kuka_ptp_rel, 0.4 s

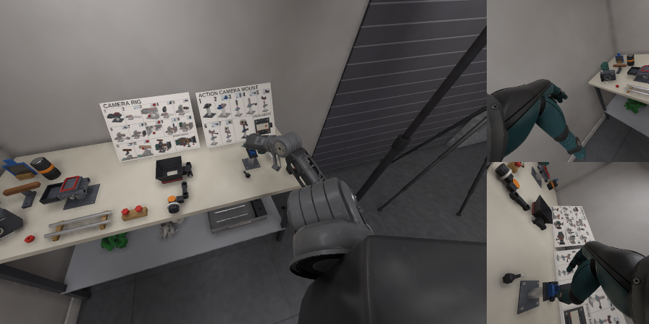R joints -36 6 75 130 45 -59 -43, 164 -694 1012, 4 -57 -82, 94 -25 22, 26, tips 15 18 124, 15 75 125, 6 43 74, -10 40 66. L joints 79 24 -47 93 47 -94 48, 632 81 1276, 13 -15 -98, -99 5 -14, 96, tips 15 12 123, 21 -106 124, 4 -106 125, -13 -107 122. Torso joints 405. Base. Head -86 46. Camera 166 -80 1571, 5 -69 -72, -100 -7 0

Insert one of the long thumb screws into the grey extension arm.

R: PTP_REL {A1 9.97, A2 1.80, A3 -2.22, A4 0.85, A5 -17.16, A6 -15.82, A7 24.60}
R: GRIP(25.7)
